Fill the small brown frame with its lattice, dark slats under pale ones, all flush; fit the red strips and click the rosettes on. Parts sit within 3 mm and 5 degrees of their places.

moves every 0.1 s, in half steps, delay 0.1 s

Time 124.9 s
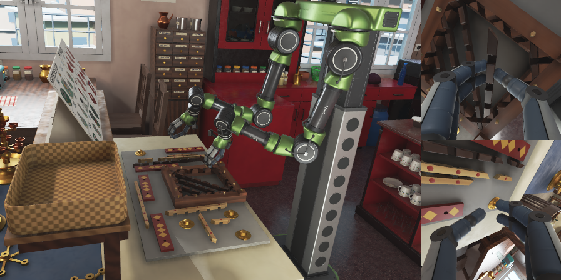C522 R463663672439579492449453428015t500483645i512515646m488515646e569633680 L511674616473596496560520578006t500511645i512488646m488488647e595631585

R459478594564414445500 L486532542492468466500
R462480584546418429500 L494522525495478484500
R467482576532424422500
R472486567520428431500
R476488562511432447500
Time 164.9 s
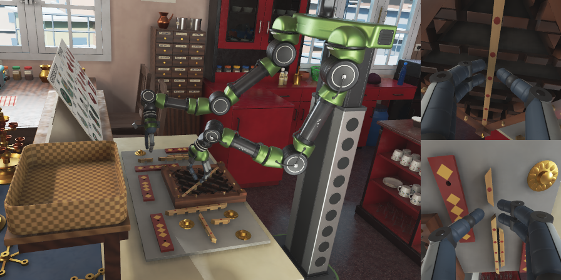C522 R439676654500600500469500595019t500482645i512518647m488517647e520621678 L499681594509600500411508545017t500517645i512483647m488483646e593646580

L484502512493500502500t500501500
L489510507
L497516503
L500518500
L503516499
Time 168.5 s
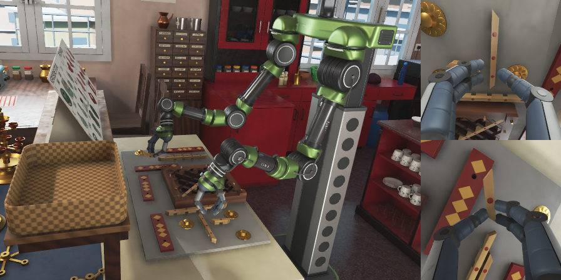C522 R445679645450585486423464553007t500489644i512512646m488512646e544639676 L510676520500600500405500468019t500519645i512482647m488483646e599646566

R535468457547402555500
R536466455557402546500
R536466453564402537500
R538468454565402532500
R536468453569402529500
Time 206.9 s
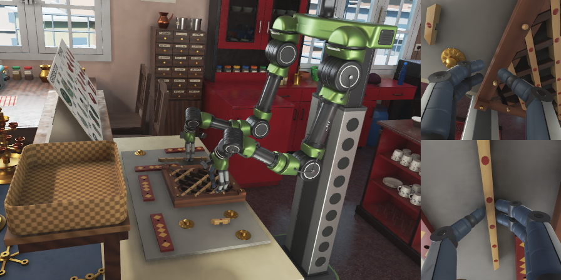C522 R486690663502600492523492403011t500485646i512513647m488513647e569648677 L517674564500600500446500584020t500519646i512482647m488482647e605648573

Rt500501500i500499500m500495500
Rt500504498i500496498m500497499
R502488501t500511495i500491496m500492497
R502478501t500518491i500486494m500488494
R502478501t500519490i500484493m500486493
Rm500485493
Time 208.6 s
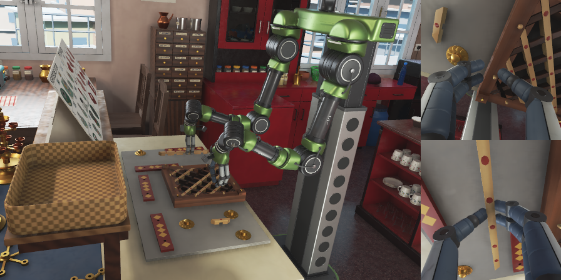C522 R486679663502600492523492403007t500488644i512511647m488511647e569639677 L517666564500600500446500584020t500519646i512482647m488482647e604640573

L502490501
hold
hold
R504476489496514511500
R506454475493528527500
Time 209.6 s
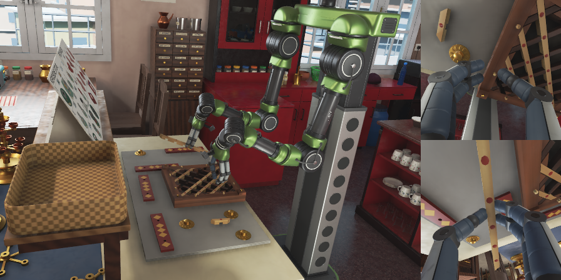C522 R487667652459589480492475403007t500488644i512511647m488511647e584640682 L518664564500600500446500584020t500519646i512482647m488482647e605638573

R510478398415590515500
R510488392412592492500
R509492389412590473500
R509494387416588462500
R509496389418588454500
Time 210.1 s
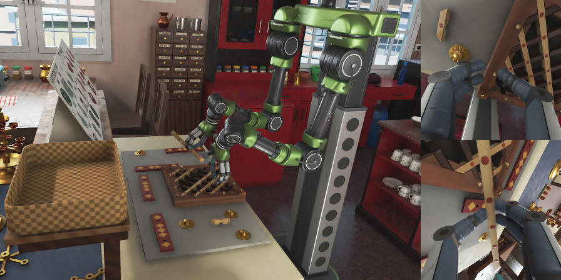C522 R488663630437571469444431455007t500488644i512511647m488511647e583640680 L517664564500600500446500584020t500519646i512482647m488482647e604638573

R509496389427590445500
R507500393443592435500t500516493i500483493m500484493
R504514403472586426500
R500534416499576418500
R498556434521560423500
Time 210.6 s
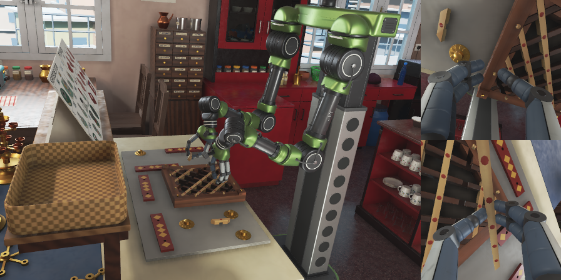C522 R490664609451584477414458528007t500488645i512511647m488511646e568637670 L518664564500600500446500584020t500519646i512482647m488482647e604638573

R497568451530546432500
R500564468532530447500
R500550481528518461500
R502530492518508476500
hold
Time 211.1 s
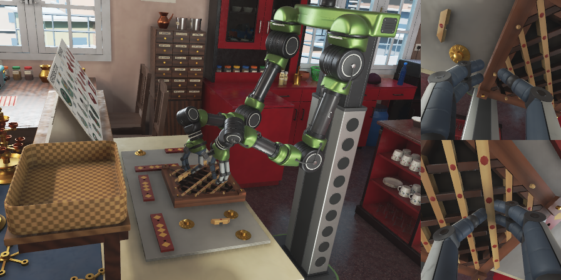C522 R490677600488599505413487548007t500487645i512511647m488511646e550628656 L517664564500600500446500584020t500519646i512482647m488482647e605638573

hold
hold
hold
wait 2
R499498504
hold
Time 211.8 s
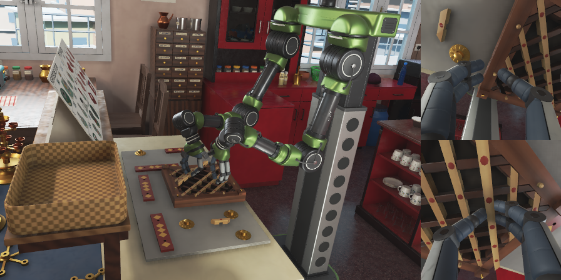C522 R490679600491599507413488548007t500487645i512511647m488511646e550628656 L518664564500600500446500584020t500519646i512482647m488482647e605638573

hold
hold
hold
R502508501
R504516501499500502500
R504520501
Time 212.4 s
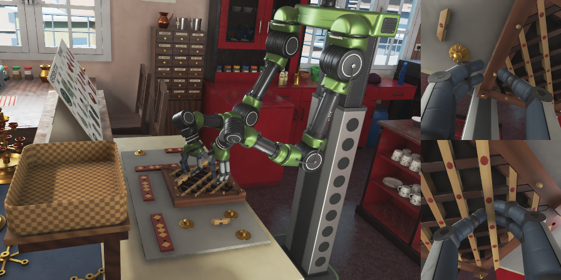C522 R490679601491599507413488548007t500487645i512511647m488511646e550628656 L518664564500600500446500584020t500519646i512482647m488482647e605638573

R504518501
R502514501
R501514503
hold
R501504503
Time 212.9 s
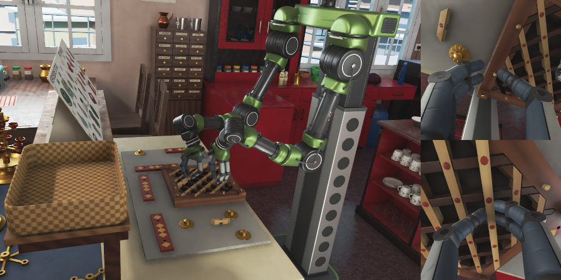C522 R490683601490599507413488548007t500487645i512511647m488511646e550628656 L518664564500600500446500584020t500519646i512482647m488482647e605638573

hold
hold
R502498501498502499500
hold
R503498499
hold
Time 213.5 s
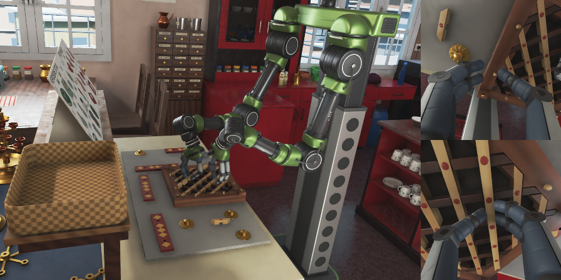C522 R490683601490599506413488549007t500487645i512511647m488511646e550628656 L518664564500600500446500584020t500519646i512482647m488482647e605638573

hold
hold
R501500503
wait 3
R501502503
R501506503
R501508503t500516493i500484492m500484492
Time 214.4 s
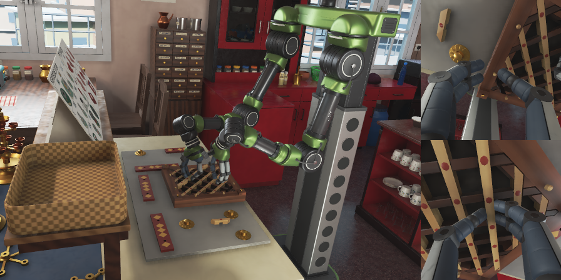C522 R490684601490599506413488549007t500487645i512511647m488511646e550628656 L518664564500600500446500584020t500519646i512482647m488482647e605638573

R502508501
hold
hold
hold
Rt500509497i500492497m500492497 L507492483500504500500
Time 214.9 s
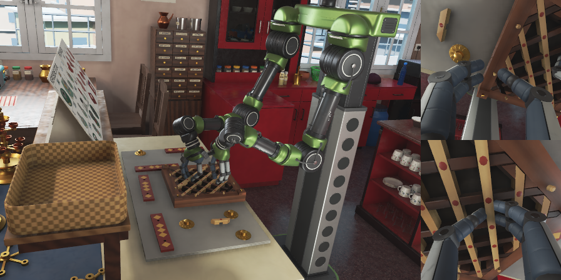C522 R490685601490599506414488549007t500487645i512510646m488510646e550628656 L518664564500600500446500584020t500519646i512482647m488482647e605638573

Rt500501500i500499500m500499500 L514490464498508499500
R502498501t500499500i500502500m500502500 L524512432494514498500
R502492501t500498499i500503500m500503500 L531542411493520496500
R502484501t500497499i500504500m500504500 L535566400491522495500
R499474502499500502500i500504500 L534574402493522496500
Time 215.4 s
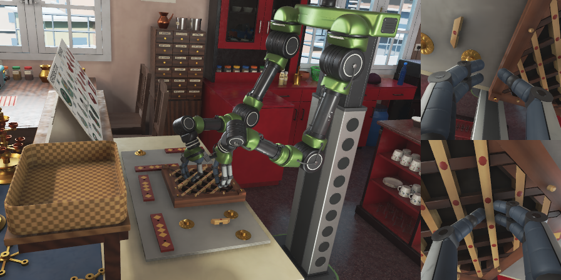C522 R490684601490599506413488549012t500484645i512513646m488513646e550628656 L521667552501600497453503588020t500519646i512482647m488482647e604638571

R492466510494504506500i500504500m500503500 L530570413493520496500
R486464518491508510500i500503500m500503500 L527564429495516496500
R477468526491514508500 L519552447494512498500
R470476528496516501500 L514542464496508499500
R476488522499514497500t500499500i500501500 L509526480
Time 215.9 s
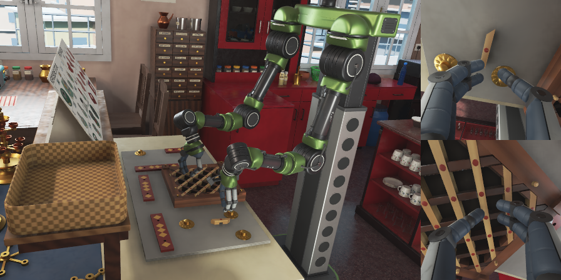C522 R487678604487599503417487555018t500482645i512517646m488517646e551629659 L527682536503600493465507593020t500519646i512482647m488482647e604638568

L505514491498502499500
R496498505
hold
hold
hold
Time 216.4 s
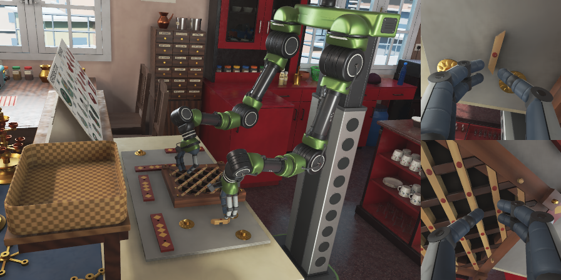C522 R485677605488599503419488558020t500481645i512518646m488517646e550629660 L527684534503600492466508594020t500519646i512482647m488482647e604638568

L502508501
L502518501
L502530501
L502532501
L502526501
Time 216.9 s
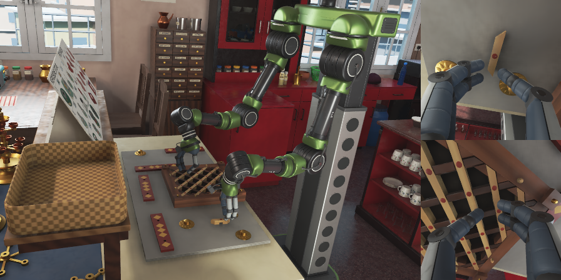C522 R485677605488599503419488557020t500481645i512518646m488517646e550629660 L527687534503600492465508593020t500519646i512482647m488482647e605638568

hold
hold
hold
hold
R479492520499512496500t500491500i500509500m500510500 Lt500495500i500505500m500506500
R455486542500524494500t500484500i500516500m500517500
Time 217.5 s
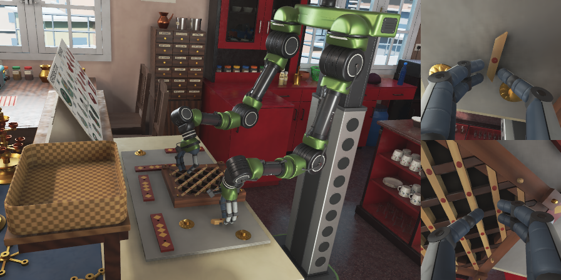C522 R485677605488599503419488558020t500481645i512518646m488518646e550629660 L527690534503600492465508593019t500519646i512482647m488482647e605638568

R424480566497540491500 Lt500494500i500505500m500506500
R406482581497548491500i500509500 L501498503t500494500i500505500m500507499
R394484592494554492500t500497500 Lt500495500i500505500m500506499
R391490595494556492500m500501500 L503494505t500499500i500501500m500506500
R394502592494554494500 L505472518500492500500t500493497i500506498m500505498
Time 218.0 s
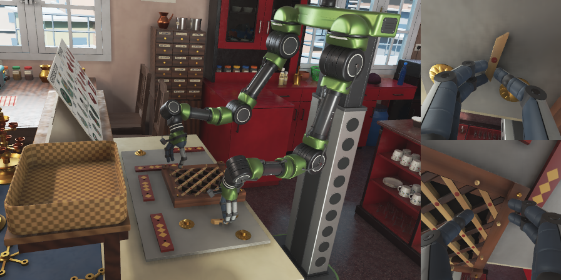C522 R465674621496600503443495582052t500465645i512533646m488534647e538624665 L527689534503600492465508593006t500512646i512488647m488491647e605638568

R406516583496548494500 L506448540500480500500t500485493i500511495m500510495
R426536566497538497500 L510434579500458500500t500479489i500516493m500514493
R446548550498528499500 L517438617500440500500t500481490i500515493
R464552534498520499500 L520450645500428500500i500516492m500514493
R476544524 L523462657500422500500
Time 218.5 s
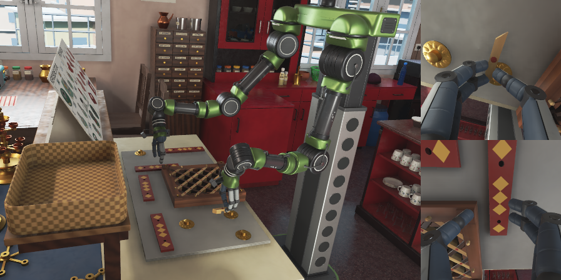C522 R450681634500600501466499594052t500465645i512534646m488534647e528618670 L529679551506600493440509579003t500510645i512488647m488492647e614640575

R487530515500508500500 L523472657500424500500i500516493
L520480652500428500500
L519492635500438500500
R503498499499500502500 L517504617500446500500
L513516588500458500500
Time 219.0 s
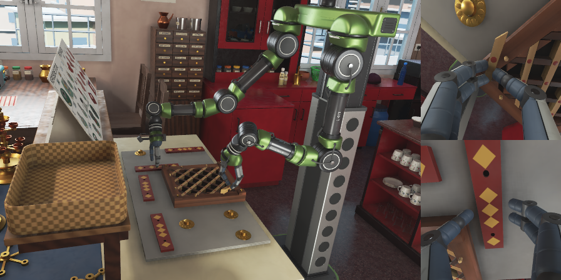C522 R448685636501600501470499595052t500465645i512534646m488534647e526616670 L533675581509599495410511541003t500510645i512488647m488492646e628640578

L509520564500470500500
L507518538
L505510518502492501500
hold
hold
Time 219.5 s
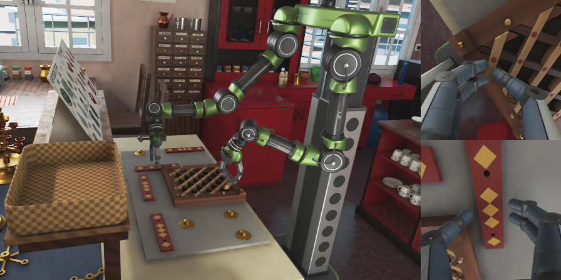C522 R448685636500600500470500595052t500465645i512534646m488534647e526616670 L534678589510599496405511529003t500510645i512488647m488492646e630640577

hold
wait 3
R504498499
hold
hold
hold
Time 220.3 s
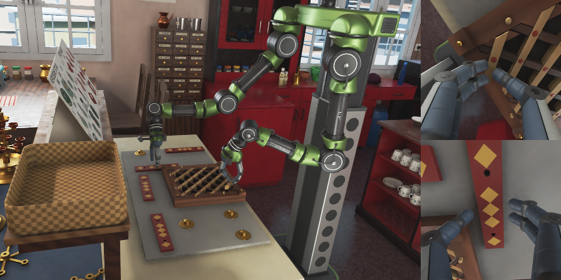C522 R448685636500600500470500595052t500465645i512534646m488534647e527617670 L534678589510599497405510529003t500510645i512488647m488492646e630640577

L500506500498502499500
L500514500496504499500
L500518500
L502518501
L502514501i500517492
L504512501
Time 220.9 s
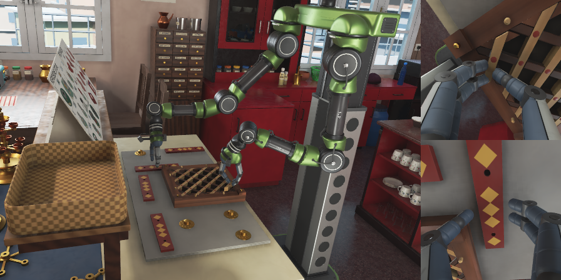C522 R448685636500600500470500595052t500465645i512534646m488534647e527617670 L534681589510599495405511530003t500510645i512488647m488492646e630640577

L502508501
hold
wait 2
L503500499
L503502499
L503504499
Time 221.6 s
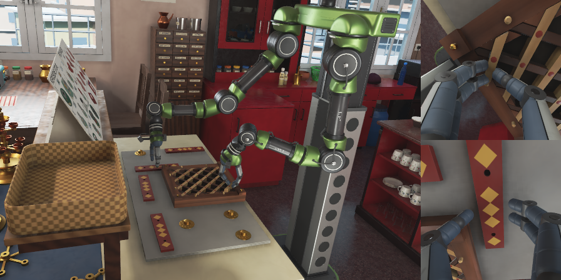C522 R448685636500600500470500595052t500465645i512534646m488534647e527617670 L534683589510599495405511530003t500510645i512488647m488492646e630640577

L502506501
hold
hold
hold
L502502501499500502500t500491496i500509496m500507497
Lt500499500i500501500m500501500
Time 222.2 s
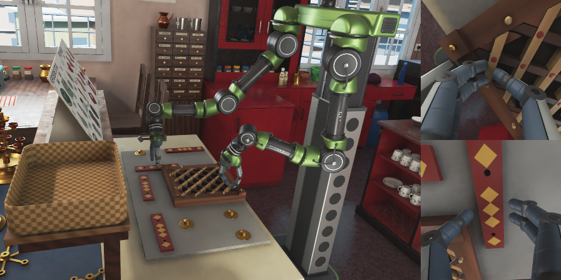C522 R448685636500600500470500595052t500465645i512534646m488534647e527617670 L534683589510599495405511530003t500510645i512488647m488492646e630640577

Lt500501500i500499500m500499500
L502500501500500500500t500502500i500497500m500497500
L502496501t500503499i500496500m500496500
L502490501t500506500i500494500m500491501
L502482501m500492501
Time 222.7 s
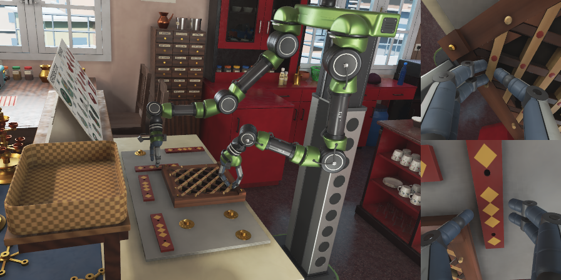C522 R448685636500600500470500595052t500465645i512534646m488534647e527617670 L534683589510599495405511530010t500514645i512485647m488489646e630640577

L501478498i500498500
L489478490504500508500m500498500
L475484481508500513500
L468492477509500518500
L471500478508500515500
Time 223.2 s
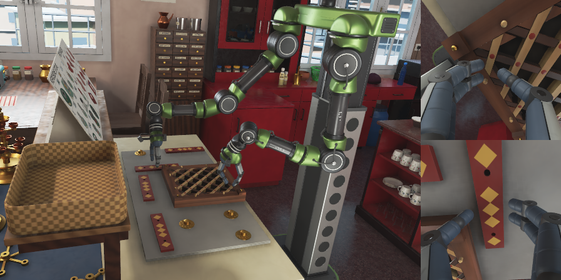C522 R448685636500600500470500595052t500465645i512534646m488534647e527617670 L531680587504600498405505530019t500519645i512482647m488482647e630640578

L483510486
L494518494
L501522498
L502520501
hold
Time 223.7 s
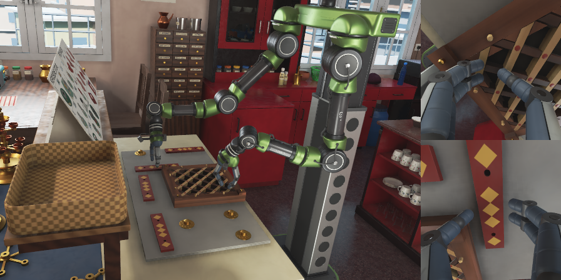C522 R448685636500600500470500595052t500465645i512534646m488534647e527617670 L528682585500600500405500530019t500519645i512482647m488482647e631640578

L500506500
hold
Lt500501500
Li500501500
hold
R504502501 L502500501
R508510501 L502494501
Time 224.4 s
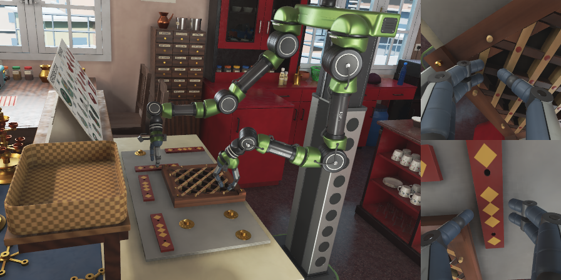C522 R448685636500600500470500595052t500465645i512534646m488534647e527617670 L528683585500600500405500530019t500518645i512482647m488482647e630640578

R512514502 L502486501
R512512502 L502478501
R510516503 L497474495499498502500
R506526502 L492472487500494500500
R504530501 L489478482500494500500
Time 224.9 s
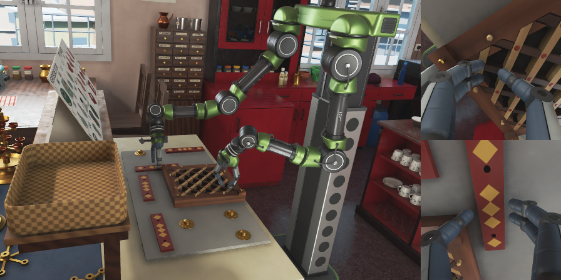C522 R450688636500600500470500595052t500465645i512534646m488534647e528618671 L528680585500600500405500530019t500519645i512483647m488482647e630640578

R502520501 L490486486
L496494492500498500500
hold
R504502499
hold
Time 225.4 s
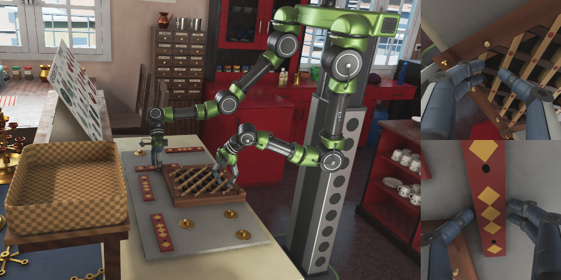C522 R450691636500600501470499595052t500465645i512534646m488534646e527617671 L526678583500600500404500527019t500519645i512483647m488482647e628640578

Rt500504500i500496500m500496500 L497500495500498500500t500504500i500495500m500496500
Rm500495500 L480496472500490500500t500513500i500487500m500487500
R502502501498500499500t500504500i500495500 L457492444500480500500t500515500i500484500m500484500
R502502501t500505500i500495500m500495500 L430492410502470501500m500488500
Ri500495500m500495500 L412498387502466501500
Rt500501500 L402502374502464501500
